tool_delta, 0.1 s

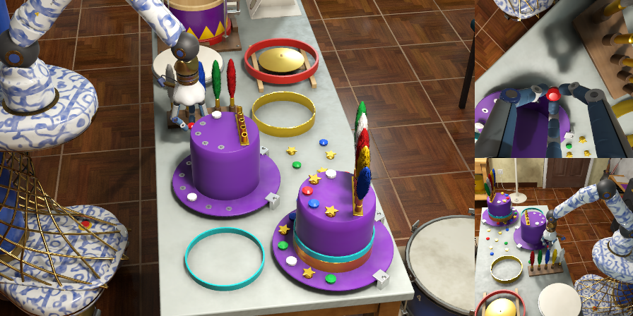R -155 1180 1580, 0 100 0, 87 0 49, 20, tips 0 -19 146, 16 9 145, -15 9 145. Base. Camera 1260, -1 64 77, 100 2 0

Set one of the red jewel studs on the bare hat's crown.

R478491454500500485485t500506497i491497496m509495496
